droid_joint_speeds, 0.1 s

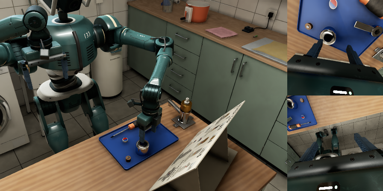R joints 126 51 -89 111 -57 108 -114, 351 -207 366, 0 0 -100, 0 -100 0, 110. L joints 92 22 -102 77 -85 79 -112, 534 98 88, 0 -2 -100, -24 97 -2, 72. Torso joints 409. Base. Camera 1101 -419 821, -63 53 -57, 62 78 5

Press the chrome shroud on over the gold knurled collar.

[0.00, 0.00, 0.00, 0.00, 0.00, 0.00, 0.00, 0.00, -0.10, -0.29, -0.01, -0.31, 0.00, 0.00, -0.01, 0.35, 0.000, 0.000, 0.000, 0.00]
